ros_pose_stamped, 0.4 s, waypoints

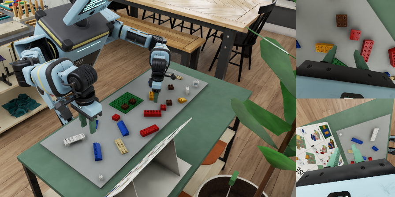R 620 -435 289, -2 0 -100, -100 7 2, 39. L 551 119 70, -1 0 -100, 48 -88 -1, 54. Base. Camera 1175 -880 938, -45 66 -60, 81 59 4
right_pose: {position: {x: 0.6196, y: -0.4349, z: 0.2891}, orientation: {x: 0.683, y: -0.731, z: -0.006, w: 0.007}}
right_gripper: {position: 0.0387}
left_pose: {position: {x: 0.5511, y: 0.1186, z: 0.0705}, orientation: {x: -0.969, y: -0.246, z: 0.003, w: 0.002}}
left_gripper: {position: 0.0544}
base: {forward: 0.0000, left: 0.0000, turn_left: 0.000}

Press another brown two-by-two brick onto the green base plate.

left_pose: {position: {x: 0.6031, y: 0.1783, z: 0.0596}, orientation: {x: -0.934, y: -0.358, z: 0.001, w: 0.004}}
base: {forward: -0.0001, left: -0.0001, turn_left: 0.000}
